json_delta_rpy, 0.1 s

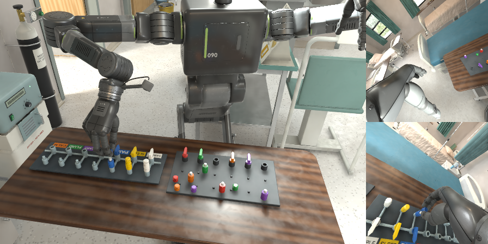R 432 -382 962, 1 0 -100, 90 -43 1, 6, tips 16 37 124, 24 58 125, 6 58 125, -10 43 56, -22 42 51. L 352 267 1226, 0 0 -100, -100 0 0, 96, tips 15 12 123, 21 -106 124, 4 -106 125, -13 -107 122, -28 -104 102. Base. Camera 1052 -239 1476, -82 8 -57, 9 100 0

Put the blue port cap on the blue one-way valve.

{"right": {"position": {"x": 0.0, "y": -0.3, "z": -1.0}, "rotation": {"roll": 0.1, "pitch": 0.0, "yaw": -0.2}, "grip": 0.00}, "left": {"position": {"x": 0.4, "y": 0.3, "z": -0.2}}}
